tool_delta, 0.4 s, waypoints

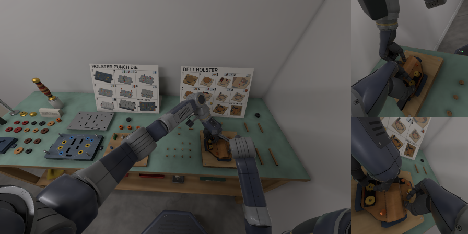R 276 590 308, -1 100 1, 64 -1 77, 0, tips 18 39 124, 17 59 124, 6 44 65, -10 42 58, -21 41 53. L 179 589 366, 1 100 0, -84 1 54, 3, tips 17 -36 123, 15 -63 125, 7 -45 63, -10 -43 56, -22 -42 51. Base. Head 3 48. Camera 640, 0 75 67, 100 0 0

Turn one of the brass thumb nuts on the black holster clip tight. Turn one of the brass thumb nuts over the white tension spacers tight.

R495501491502499452501t500497499i500503500m500500498r500500498l500500499 L501500501498500453503t500502500i500498500m500500500r501500500l500500500 B500500500 E501500
